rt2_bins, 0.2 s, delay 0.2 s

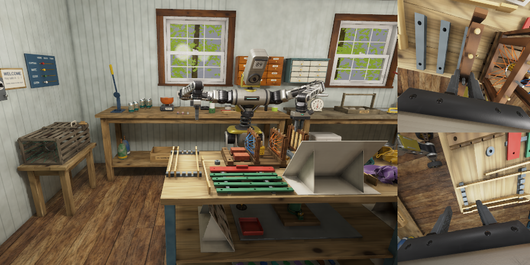R 358 -429 1092, 0 -1 -100, 100 2 0, 56. L 438 234 1031, -1 0 -100, 3 -100 0, 19. Base. Camera 1784 -455 1403, -96 3 -28, 2 100 1

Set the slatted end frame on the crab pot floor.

0 128 128 128 128 128 128 125 137 110 169 129 127 139 254 128 128 128
